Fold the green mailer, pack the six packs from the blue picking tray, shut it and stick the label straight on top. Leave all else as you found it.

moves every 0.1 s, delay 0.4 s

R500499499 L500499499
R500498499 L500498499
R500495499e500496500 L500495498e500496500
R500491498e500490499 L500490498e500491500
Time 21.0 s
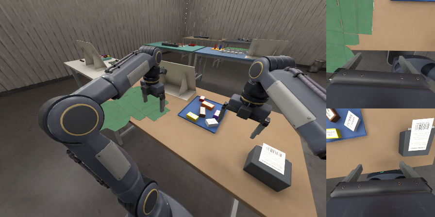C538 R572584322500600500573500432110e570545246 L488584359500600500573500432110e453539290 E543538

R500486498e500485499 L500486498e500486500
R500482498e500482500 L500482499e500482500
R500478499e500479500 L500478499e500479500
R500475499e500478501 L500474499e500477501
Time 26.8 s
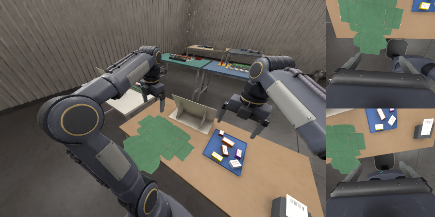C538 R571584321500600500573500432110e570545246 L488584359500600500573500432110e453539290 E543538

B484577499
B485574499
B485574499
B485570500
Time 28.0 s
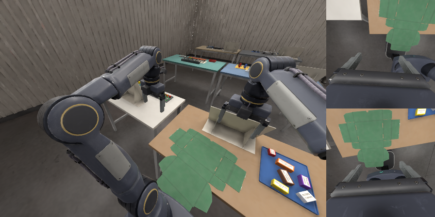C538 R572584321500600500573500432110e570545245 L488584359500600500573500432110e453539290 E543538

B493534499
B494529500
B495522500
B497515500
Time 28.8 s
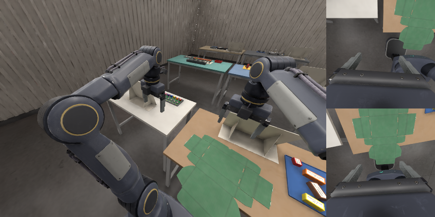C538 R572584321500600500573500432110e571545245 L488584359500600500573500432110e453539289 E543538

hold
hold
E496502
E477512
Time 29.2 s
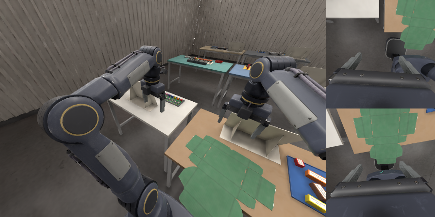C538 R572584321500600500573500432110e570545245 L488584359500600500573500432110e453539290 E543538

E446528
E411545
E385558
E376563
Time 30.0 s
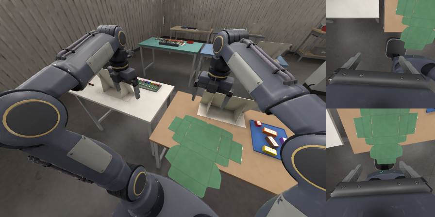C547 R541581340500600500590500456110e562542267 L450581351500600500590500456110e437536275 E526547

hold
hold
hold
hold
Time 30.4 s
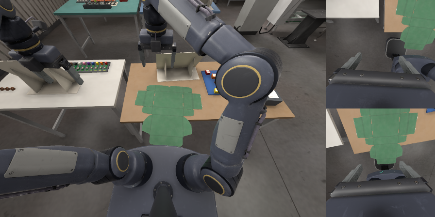C559 R492577350500600500600500497110e541538292 L404577323500600500600500497110e423532248 E502559

hold
R508511500501500500500 L514514508500508500500
R515523501502500501500 L527529518500516500500
R520530502503500501500 L537540525500521500500
R521532503504501501500 L540543527500523500496
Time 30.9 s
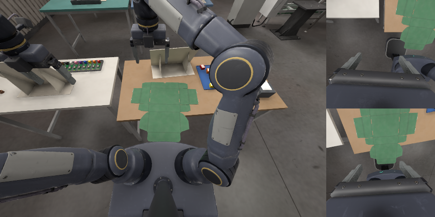C560 R488577350500600500600500500110e539537293 L402577320500600500600500500110e423532246 E500560

R521537502504501500500 L542546528501524500500
R523539503504500501500 L541545528501524500495
R525542503504500501500 L542546528501525500500
R526542504504500501500 L542546529501525500500
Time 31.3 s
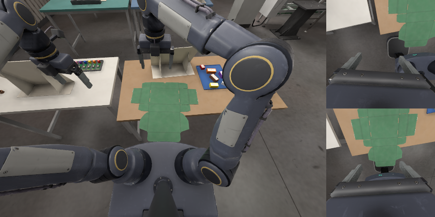C560 R494586351500600503600500500110e544535291 L412589328500600499597500477110e422532250 E500560

R525542503504500501500 L541546529501524500500
R525541503505500501500 L541545529500524500500
R525541503505501501500 L541545528500524500500
R524542503504501500500 L541545529501524499497
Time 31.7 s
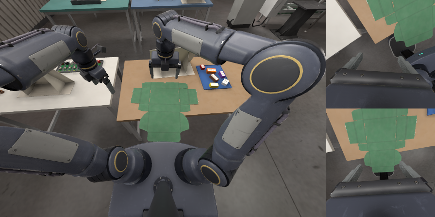C560 R503603353499600509600501499110e552534287 L429608340500600499584500445105e420533262 E500560

R524541503504501500500 L540546529501524499500
R525542503504500501500 L541546529501525500500
R524541503504500501500 L540545529501524500500
R525542503505500501500 L541546529501524500500
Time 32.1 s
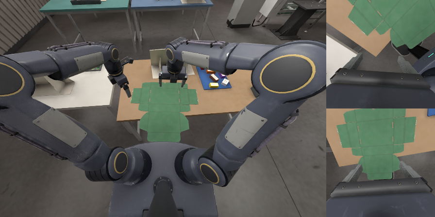C560 R513621354498599515600503499110e557534286 L446627352500600499560499420102e421537282 E500560

R524542503505501501500 L540546530501524500500
R525543503504501501500 L541546530501524500500
R524542503504500500500 L539546529501517500500
R524542503504500500500 L538548528501511499500
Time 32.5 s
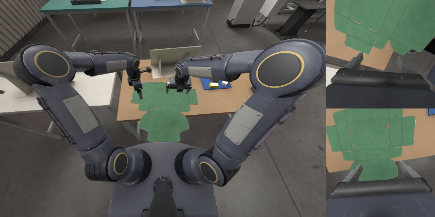C560 R523638356497598520600504498110e559535289 L462647364500600499529499404102e427547304 E500560

R523542503504500500500 L533552525501505500500
R522543503503500501500 L527555521501502500500
R518542501 L516550513
R513540501501501500500 L507542507
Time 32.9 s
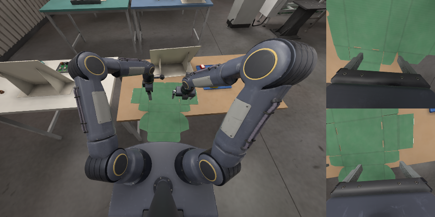C560 R533656358496596526600505498110e558539296 L479666376500600499501499400102e437563322 E500560

R509536500 L501528503
R506533500 L499517501
R505530499 L499509500
R503525500 L499508499
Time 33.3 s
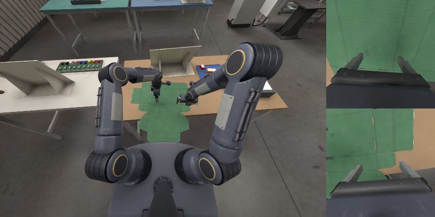C560 R541675359495596529600506498110e556547307 L489688383500600499497499400102e448581333 E500560

R501514501
hold
R499500499
hold
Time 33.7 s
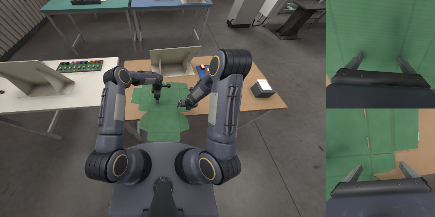C560 R544688359495596529600505498110e550556318 L489693384500600500498500400102e450587335 E500560

hold
L499507498
L499506498
hold
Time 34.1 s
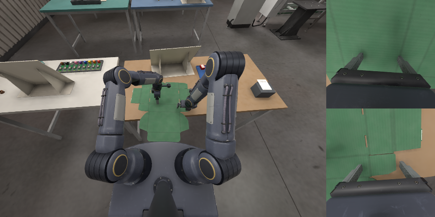C560 R544691360496595529600505498110e549560321 L489693384500600500498500400102e450587335 E500560

hold
R499500499
R498502498
R497503498
R496503499
R495502500
R494501500
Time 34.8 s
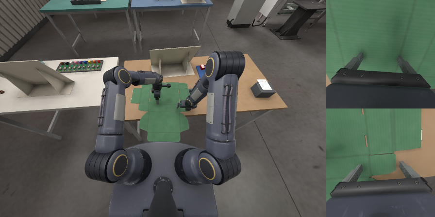C560 R544691359496595529600505498110e548559321 L489693384500600500498500400102e450587335 E500560

R495498499
R496497499
hold
hold
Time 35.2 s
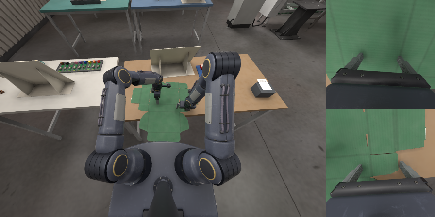C560 R542692359496596529600505498110e546561321 L489693384500600500498500400102e450587335 E500560

R500499499
R502500499
R502501499
R500502499
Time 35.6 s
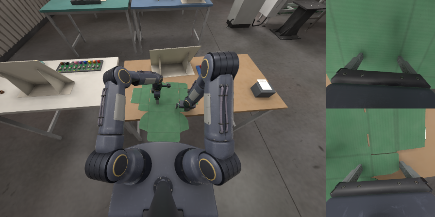C560 R541692359496596529600505498110e544560321 L489693384500600500498500400102e450587335 E500560

R496502500
R494500500
R494498500
R496495500
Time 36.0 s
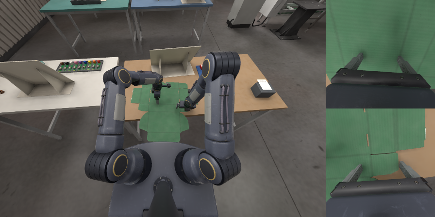C560 R542692359496596529600505498110e546560321 L489693384500600500498500400102e450587335 E500560

R496492500
R496490500
R494488500
R493486500
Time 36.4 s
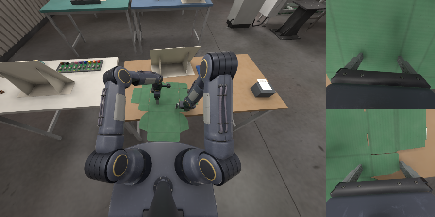C560 R541692359497596529600504497110e544561321 L489693384500600500497500400102e450587335 E500560

R491485500
R490483500501499502500
R488482500501499506500
R487481500500499511500
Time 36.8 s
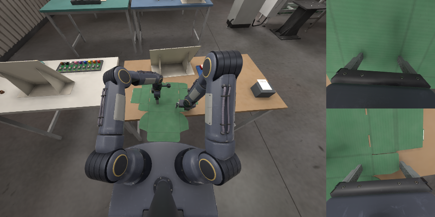C560 R541689359497596529600504497110e545558319 L489693384500600500497500400102e450587335 E500560

R488482500500499517500
R489483500501499522500
R493487500501500523500
R498489500501500523500e586532484
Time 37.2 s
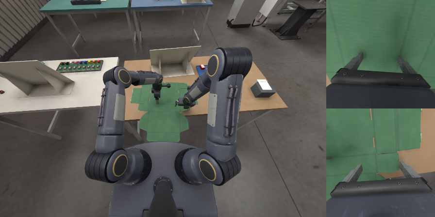C560 R539682359495595529600506497110e549553315 L489693384500600500497500400102e450587335 E500560

R501491500501500521500e577536481
R501493500501500515500e552529485
hold
hold
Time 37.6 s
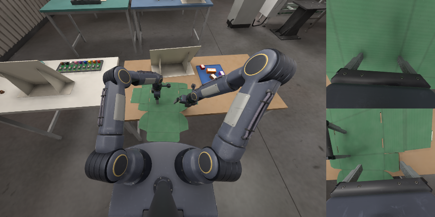C560 R535676359471591529595531498110e578555311 L489693384500600500497500400102e450587335 E500560

hold
hold
hold
hold
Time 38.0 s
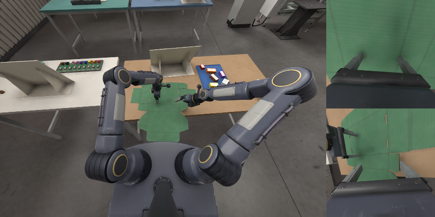C560 R535673359453583530587550498110e599565305 L489693384500600500497500400102e450587335 E500560

hold
R499500498
hold
R499499499
hold
R499501499500500505485
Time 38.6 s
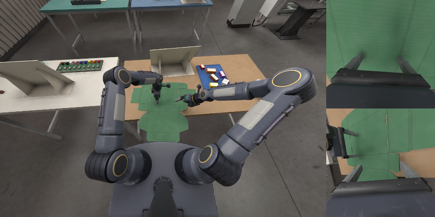C560 R535673359453583530587550498110e599565305 L489693384500600500497500400102e450587335 E500560

R499504498500500515500
R500507497500501520465e555561480
R502511499501501515500e539552485
R501514500501500507460e518534495 L498500499
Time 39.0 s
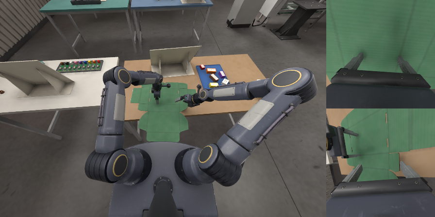C560 R535673359452583530586550498110e599565305 L489693384500600500497500400102e450587335 E500560

R501517500501500504460e511527499 L493484500
R503516499500500503460e509524498 L482469502500499498497
R504512498500500502460 L462470506500500494500
R507511498500500502460 L441483509500500491500
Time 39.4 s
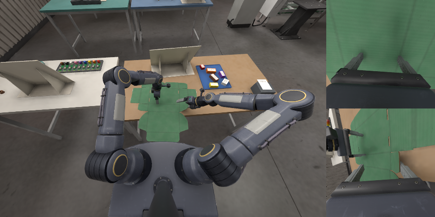C560 R535677359436571531574567498093e615583299 L488693384500600500497500400102e450587335 E500560

R507510499501500502467 L431494511500500490500
R508510499501500503472 L432498511500500490500
R507507499 L434501510499500491500
R506505499499500502500 L441506510500500492500e458523492
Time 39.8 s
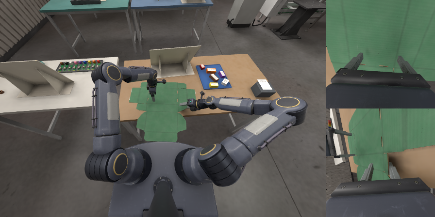C560 R537683358434568531571570498035e619593298 L478683386505600500497500400102e442581332 E500560

R504504500495500500500 L461518507
R503503502490500498500 L478526503
R502501503485500497500 L493522500500500500500
R502499504480501498500 L498514500
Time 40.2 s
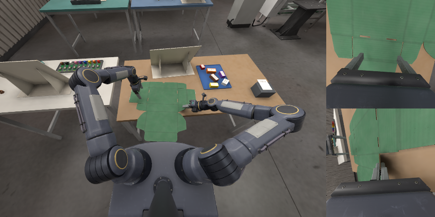C560 R540685358430564531567574499002e624601294 L451683391518598499497500400099e420584328 E500560

R502498506474501499500 L500507500
R502498507469501500500 L500504499
R502498508466501501500
R502499509465502502500
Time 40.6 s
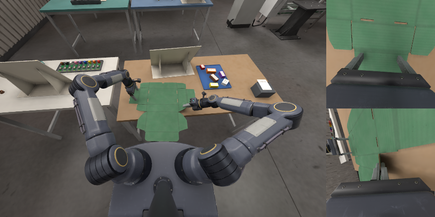C560 R540685360428566522566574489002e622600297 L443692392521598500497500400099e413593328 E500560

R503501509464505505500
R503502507466507506500
R502503503479505503500
R501502500492501500500
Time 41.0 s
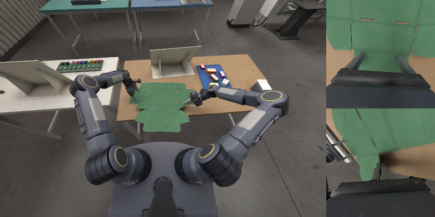C560 R541682363425566495562567459002e613596308 L443693392521598499497500400099e413594328 E500560

R500502498
R500502498498499498500
R501503498494502500500
R502504501481510505500e499520501
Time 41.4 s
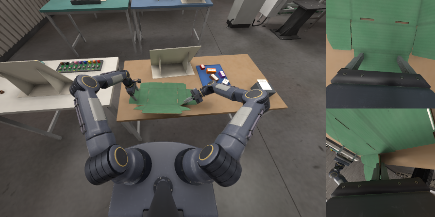C560 R542682366419555479553552433002e606604317 L443693392521598499497500400099e413594328 E500560

R503504503468519510500e501531499
R503504502464526510500
R502503501464532508500
R501502500465535505500 L499504499
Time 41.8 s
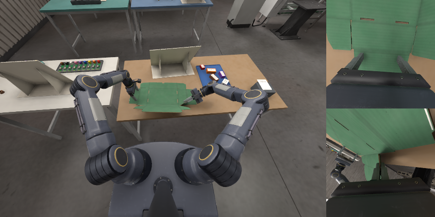C560 R542682367417552479550550429002e606605317 L443693392521598499497500400099e413594328 E500560

R500501500464536500500
R499499501465534496500
R498499502465530493500
R498498504465525490500
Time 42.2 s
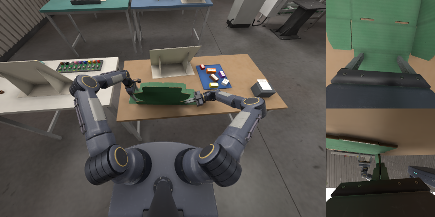C560 R543683368405530494510513401002e609615314 L442692392521598500497500400099e413594328 E500560

R498499506465520489500
R498501507465515489500
R498503508467512489500
R499504508471509490500
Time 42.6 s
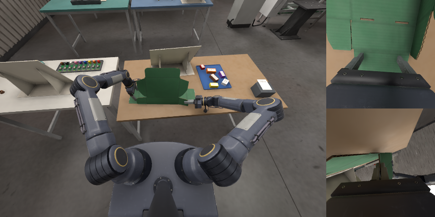C560 R542683369410538522465466413002e616605307 L442692393521598500498500400099e413594328 E500560

R499505506476506491500
R500505503486504493500
R500505500496500496500e495499503
R501504494513496501500
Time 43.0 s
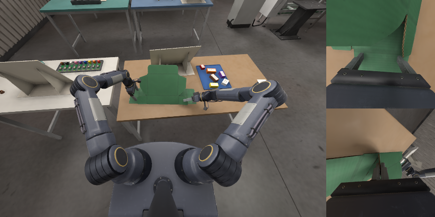C560 R542682372420558515444437446002e604588314 L443693393521598500498500400099e413594328 E500560

R502504490528491506500
R503504488537487510500
R503504489541481511500
R503503491543474511500
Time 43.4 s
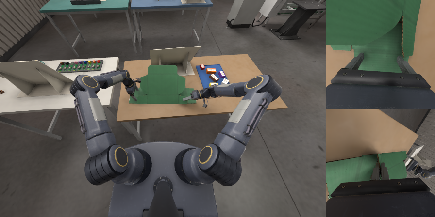C560 R542682373422562512440434454003e598584318 L443693393521598500498500400099e413594329 E500560

R502502494542468509500
R500501496541462505500
R499500497538461501500
R498499497533466497500
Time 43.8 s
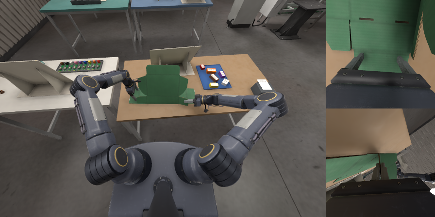C560 R543683369411541521463463415002e613598308 L443692393521598500498500400099e413594328 E500560

R497498497527474495500
R498498496518484496500
R499499496510491498516
hold
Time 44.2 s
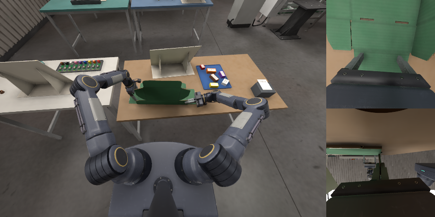C560 R543684368406532492513514402002e611614312 L443692392521598499497500400099e413594328 E500560

hold
R500500498
hold
R499499500500500500500
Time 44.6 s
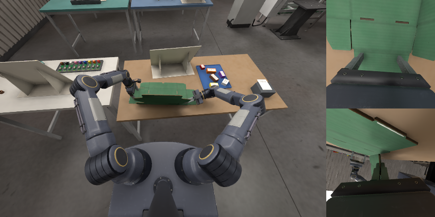C560 R543683367410540483533535412002e607612316 L443692392521598499496500400099e413594328 E500560

R502497500500500500512
R512493502
R524488504 L499499498
R535484506 L497483496
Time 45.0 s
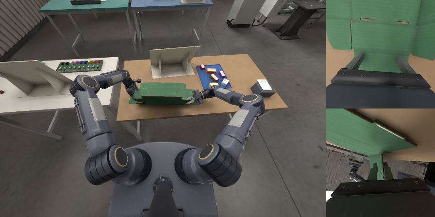C560 R543683367410540482533535412018e607612316 L443692392521598499497500400099e413594328 E500560

R537483507504497498507 L493465493500499499485
R527486506513488494500e495494504 L489451488500500498500
R513491504522480490508 L485453484500500496476
R508494505526476489500 L484461484500500496500
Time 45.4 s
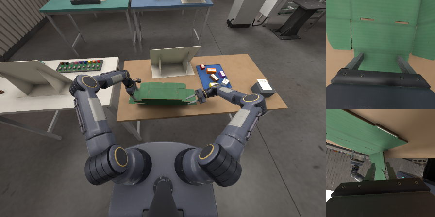C560 R549680368410540482533535412030e607611316 L443692392521598499497500400099e413593328 E500560

R509494506527475488507 L486471486
R510494507527475488500 L493485492
R510494507527476488508 L498495497
R509494508527476488500
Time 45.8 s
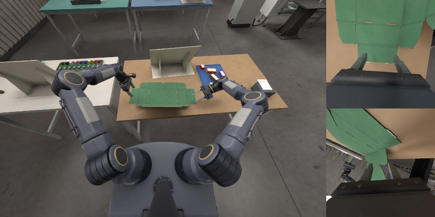C560 R559675371418552475552548429045e607608316 L438674387524597500498500400075e408581321 E500560

R510493509527476488507 L501499499500500499500
R510492509527476488500
R510492509527475488508
R510491510527476488500e503476488 L500500499
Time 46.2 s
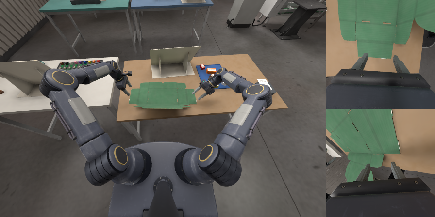C560 R564673374439575475579556474060e603598318 L435668385525597500497500400075e405576316 E500560

R508492509523479489500e504482488
R505494506515487493500e503489492
hold
hold
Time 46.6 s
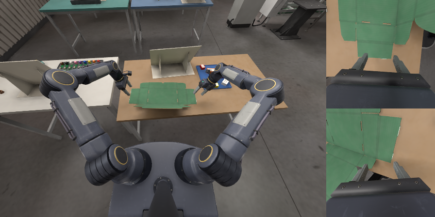C560 R568670379460591489588542524075e602586315 L435668385526597499497500400075e405576316 E500560

hold
hold
R500499498
L499498498
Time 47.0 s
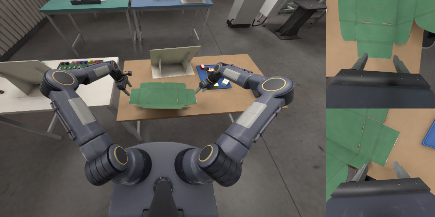C560 R570669381468595500585529544075e604580311 L435669385526597499497500400075e405576316 E500560

hold
L500499498
hold
hold
hold
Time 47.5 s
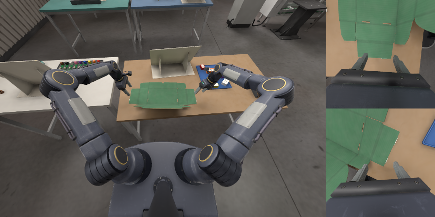C560 R570669381468595499585529543075e604580311 L435668385526597500497500400075e405576316 E500560

B506500500
B519501499
B534502499
B542503498
B541502498
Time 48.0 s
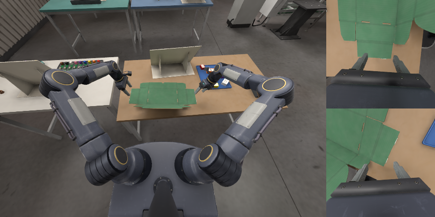C560 R570669381468595499585529543075e604580311 L435668384526597500497500400075e405576316 E500560

B531502499
B514501500
hold
hold
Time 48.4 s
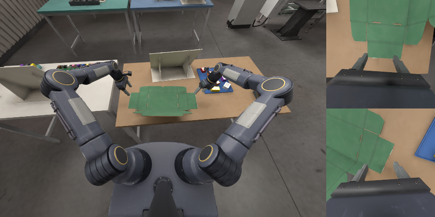C560 R570669381468595499585529543075e604581309 L435669385526597499497500400075e405577313 E500560

hold
hold
hold
R500499499
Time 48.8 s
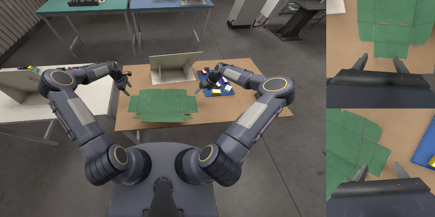C560 R570668380468595500585529543075e604580311 L435668384526597500497500400075e404576316 E500560

hold
hold
hold
R500492480502491498500
